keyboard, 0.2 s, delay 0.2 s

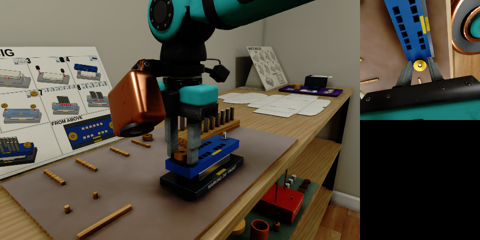R 3 176 399, -1 100 0, 75 1 -66, 35. Camera 258, 0 28 96, 100 1 0

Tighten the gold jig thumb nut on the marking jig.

> q23
